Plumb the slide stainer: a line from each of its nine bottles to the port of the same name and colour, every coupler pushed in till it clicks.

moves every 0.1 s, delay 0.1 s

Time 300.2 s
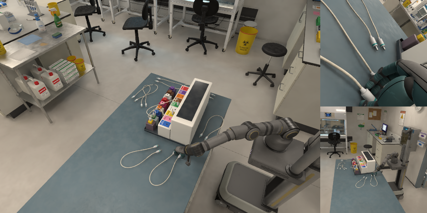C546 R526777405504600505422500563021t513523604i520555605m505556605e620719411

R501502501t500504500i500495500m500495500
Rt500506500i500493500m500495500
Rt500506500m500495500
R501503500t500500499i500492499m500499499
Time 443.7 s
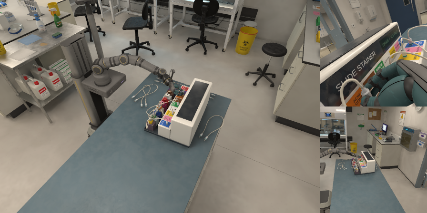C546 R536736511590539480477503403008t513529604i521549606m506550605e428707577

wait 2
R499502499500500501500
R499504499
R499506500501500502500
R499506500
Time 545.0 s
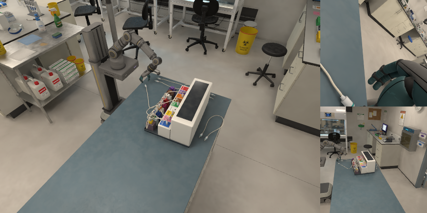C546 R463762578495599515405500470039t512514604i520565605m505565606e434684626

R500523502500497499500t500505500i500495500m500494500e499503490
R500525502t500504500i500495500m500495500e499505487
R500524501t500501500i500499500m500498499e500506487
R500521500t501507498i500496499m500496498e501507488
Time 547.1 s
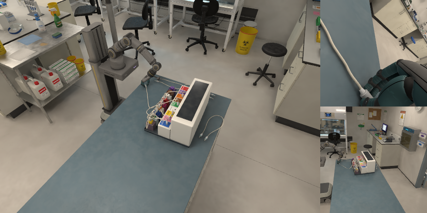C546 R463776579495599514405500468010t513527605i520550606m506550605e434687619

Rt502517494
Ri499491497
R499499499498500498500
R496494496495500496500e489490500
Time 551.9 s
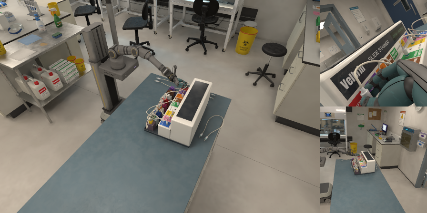C546 R546737533596518476476498403009t514528604i520550606m505549605e447711615

hold
R499501500499500500500
R499503500
R498505500498500500500
R498506500498500500500
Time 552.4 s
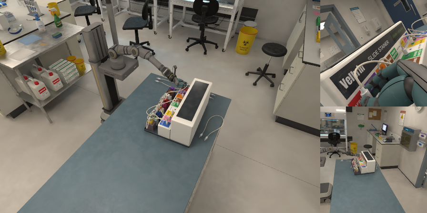C546 R546738533595518476476497403009t514528604i520550606m505549605e447711615

R498507499
R499507499t500512496i499492497m500496498
R499507499499500500500
R499506500
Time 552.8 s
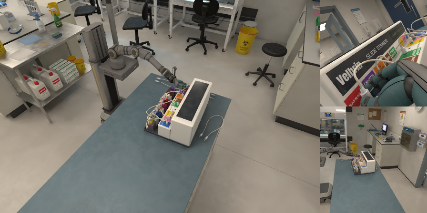C546 R546740533595517476476495403009t513528604i520550606m505549605e447712615

R499506500
R499505500
R500504499
hold
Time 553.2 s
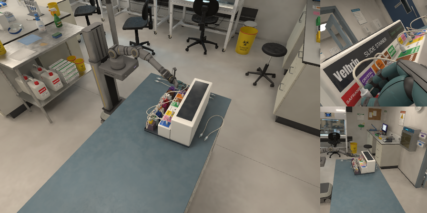C546 R546742533595517476476495403009t513528604i520549605m505550605e448713615

hold
hold
R499499500
hold
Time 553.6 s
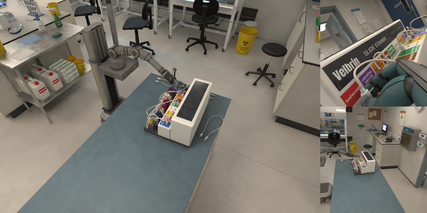C546 R546742533595517476476495403009t513528604i520549605m505550605e448714615

Rt501508498i499495498m500497499
Rt500502500i500498500m500499500
Rt500499500i500501500m500501500
Rt500499500i500501500m500501500
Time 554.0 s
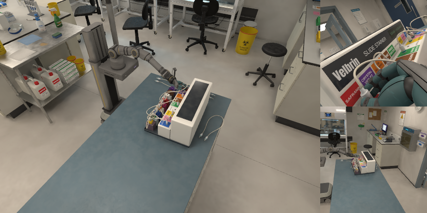C546 R546742533595517476476495403010t512527604i520550606m505550605e448713615

Rt500499500i500502500m500502500
Rt500498500i500503500m500503500
Rt500496500i500504500m500504500
Rt500498500
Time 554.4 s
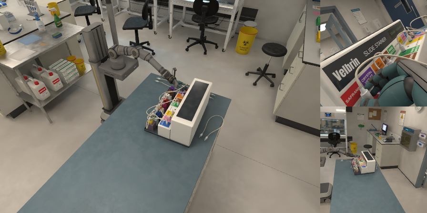C546 R546742533595517476476495403015t512525604i520553606m505553605e448713615

Rt500499500i500503500m500503500
Rt500499500
R500499499501500501500
R500498499502500504500
R500495499504500507500
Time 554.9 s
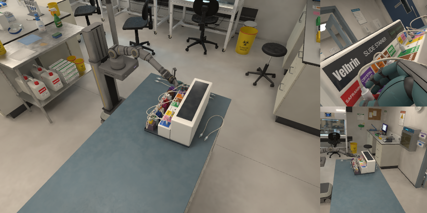C546 R546742533595517476476495403021t512523604i520556606m505556605e448713615

R500494499505501508500
R501493500506500508500
R501494500505500507500
R501495501504499505500
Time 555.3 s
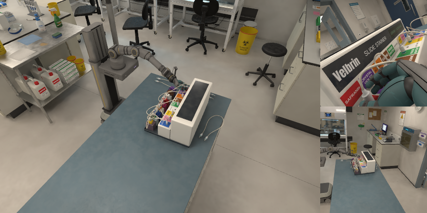C546 R546741533594526476476498403021t512523604i520556606m505556605e448712615

R501497500503500503500
hold
hold
hold
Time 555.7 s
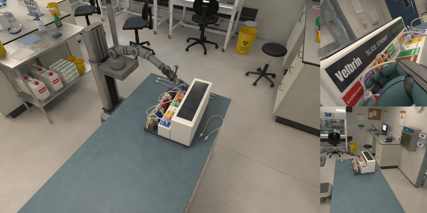C546 R546740533592531478476500403021t512523604i520556606m505556605e447711615

R499499500
hold
hold
Rt500501500i500498500m500499500
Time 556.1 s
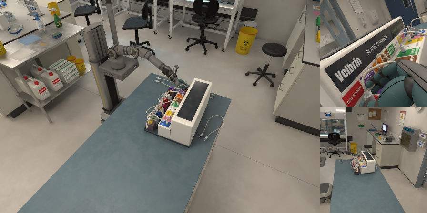C546 R546740533592531477476501403021t512523604i520556606m505556605e447711615

Rt500505500i500494500m500495500
Ri500494500
Rt500505500i500493500m500494500
Rt500505500i500493500m500494500
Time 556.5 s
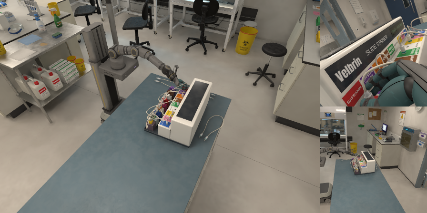C546 R546740533592531477476501403012t512527604i520551606m505552606e447711615

Rt500501500i500493500m500499500
Rt500499500i500493499m500500499
Ri500492498
Rt501508498i499495498m500495498
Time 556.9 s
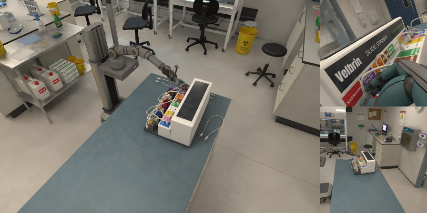C546 R546740533592531477476501403009t512526605i521544606m505551606e447711615

Rt502520493i497492496m499490496
Rt504529487i495488494m499486494
Rt504530485i495487493m499486493
Rt504529486
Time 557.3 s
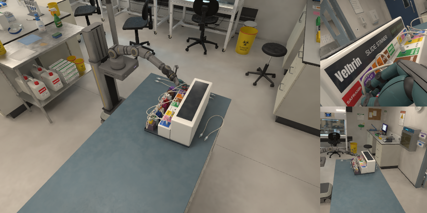C546 R546740533592531477476501403004t513529604i521541605m505549605e447711615

Ri495488494
hold
hold
Ri496486494
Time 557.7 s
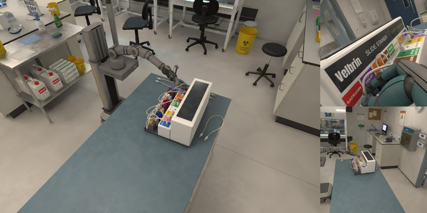C546 R546740533592531477476501403003t513530604i519542605m506549605e447711615

R500502500
R500504500
R500507499
R500509499t504530486m498484493
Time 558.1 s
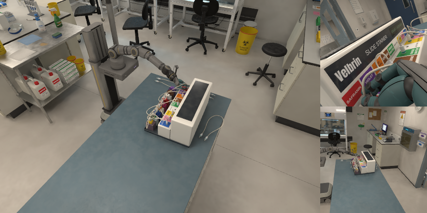C546 R546740533592531477476501403003t513529604i521541605m506549605e447711615

R500511500
R501513500
R501514500
R501517499t502531485i493485493e505509503
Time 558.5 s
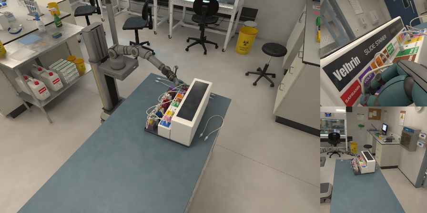C546 R546741533593530477476500403003t515530604i522541605m509549606e447712615

R502517499
hold
R502516499
hold
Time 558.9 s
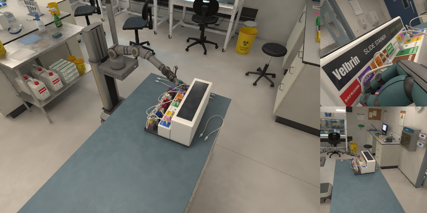C546 R546742533593529477476500403003t516530605i522542606m509549606e448713616

hold
hold
R501507499t501530486i493485493m495483492
R500499500t499520492i496493497m496490495
R499497500t498500498i499507500m497502498
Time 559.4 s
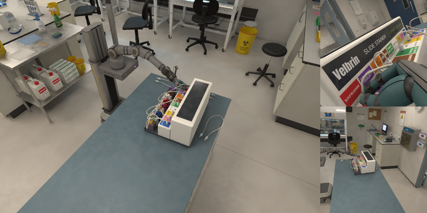C546 R546742533593529477476500403003t516530605i522542606m509549606e448713616

Rt497488500i499516500m498511499
Rt498486500i499517499m500512499
R499498499t498487500i499517498m499510500
R498497500t499494500i498511498m499504500
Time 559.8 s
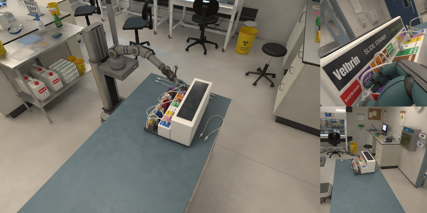C546 R546741533592531477476500403027t513520605i521558605m507560605e448711616

R496496500t500499500i498507499
R490495502
R485494503i500501500
R478492505i500499501
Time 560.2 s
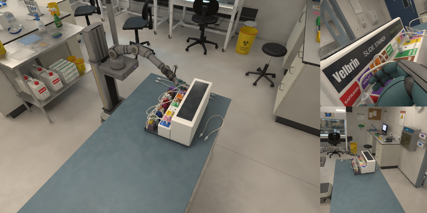C546 R544740533592531477476500403035t512517604i519566604m506562605e448709617

R474490505i501498501
R474491506i501497501
R478492506i501497501
R486495504
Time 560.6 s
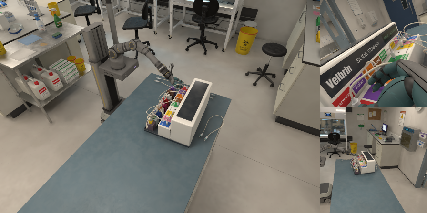C546 R536737535592531477476501403034t512517604i520564605m505562605e444699619

Ri500498500
hold
Ri500499500
Ri500499500
hold
R496499501500500501500t500496500i500504500m500503500
R490497504i500505500
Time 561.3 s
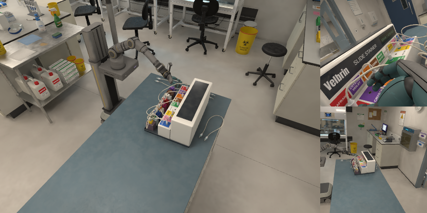C546 R534736536592531477476501403032t512517604i520561605m505562605e441695619

R479493510500500502500i500506500
R466488516500500503500
R454484522501500505500i500502500
R446481526501499506500i500499500
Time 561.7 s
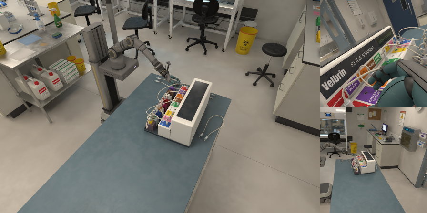C546 R530735538592532477476500403040t512513604i520566605m506565605e437690621

R442480528502499507500m500501500
R442480528502500508500
R445481526503500509500
R450482524503500510500
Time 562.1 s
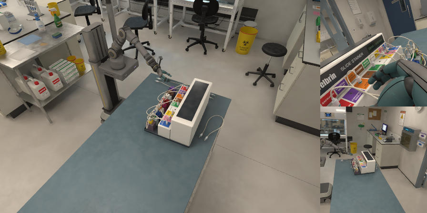C546 R511729547590539478477499403040t512513604i520566605m506566605e423675628

R457484520503500511500
R465487516503500511500
R472489513503500510500
R476491511502500508500
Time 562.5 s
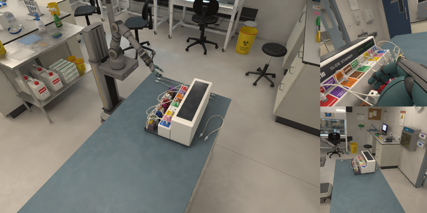C546 R496724554584549479476499403041t512513604i520566605m506566605e410668637

R478491510502500507500
R479492510502500507500
R480491510502500508500
R481491512501500509500
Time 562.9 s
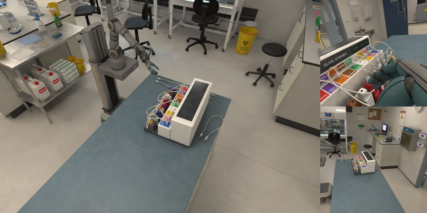C546 R489721558580556480476500403041t512513604i520566605m506566605e402666640

R490487516500501511500
R504484523498502513500
R522479534497504516500
R538475546496506518500
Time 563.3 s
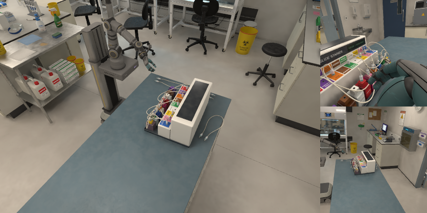C546 R484717562573565479475497403041t512513604i520566605m506566605e395665642

R546472559497506518500
R547472570498506516500
R542473578501505514500
R536476583503504511500
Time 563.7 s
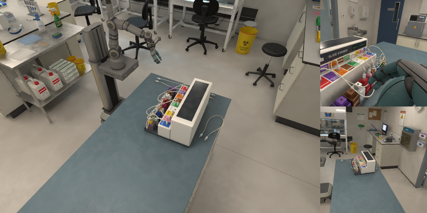C546 R495710576560575473471489405041t512513604i520566605m506566605e402666643

R530479586506502510500
R524481587509501508500
R519483588512501507500
R514484589514500506500
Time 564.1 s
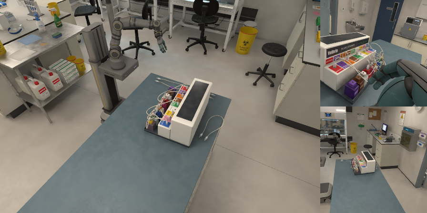C546 R506703602549583473469488406041t512513604i520566605m506566605e412668647

R510485588516499506500
R506486585517499505500
R503488574517499504500
R501490557515499502500e519512516
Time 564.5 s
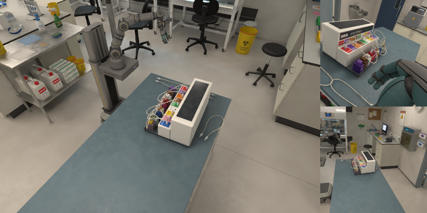C546 R510698632543589486469500405041t512513604i520566605m506566605e421672652

R500493537511499501500e512508512
hold
hold
R500499500
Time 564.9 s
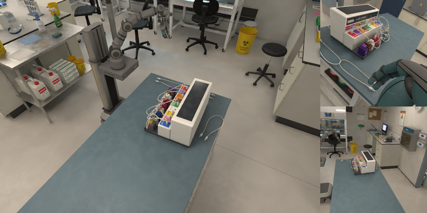C546 R511695651541591501470515406041t512513604i520566605m506566605e426675656

hold
hold
B500499500
B501493500
B502481500
